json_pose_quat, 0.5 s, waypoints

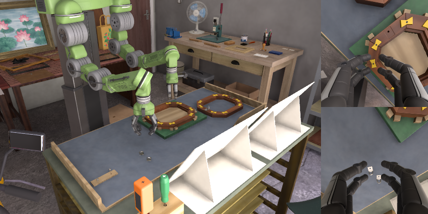R 554 -284 985, 0 0 -100, 86 52 0, 32, tips 19 -24 147, 18 23 146, -18 24 146, -18 -24 147. L 479 115 978, 2 1 -100, 54 -84 1, 17, tips 18 17 146, 18 -16 146, -18 -16 146, -18 16 146. Base. Camera 1144 -1113 1633, -46 76 -46, 86 51 -2
{"right": {"position": [0.554, -0.284, 0.985], "rotation": [0.001, 0.492, 0.871, -0.001], "gripper": 0.032, "thumb": [0.019, -0.024, 0.147], "index": [0.018, 0.023, 0.146], "middle": [-0.018, 0.024, 0.146], "ring": [-0.018, -0.024, 0.147]}, "left": {"position": [0.479, 0.115, 0.978], "rotation": [0.000, 0.959, 0.282, 0.012], "gripper": 0.017, "thumb": [0.018, 0.017, 0.146], "index": [0.018, -0.016, 0.146], "middle": [-0.018, -0.016, 0.146], "ring": [-0.018, 0.016, 0.146]}, "base": [0.000, 0.000, 0.000]}

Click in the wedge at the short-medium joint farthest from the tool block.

{"right": {"position": [0.556, -0.284, 0.984], "rotation": [0.000, 0.492, 0.871, -0.001], "index": [0.018, 0.024, 0.146], "ring": [-0.018, -0.024, 0.146]}, "left": {"position": [0.517, 0.133, 0.974], "rotation": [0.001, 0.999, 0.044, 0.000], "gripper": 0.022, "thumb": [0.018, 0.019, 0.146], "index": [0.018, -0.019, 0.146], "middle": [-0.018, -0.019, 0.146], "ring": [-0.018, 0.019, 0.146]}}
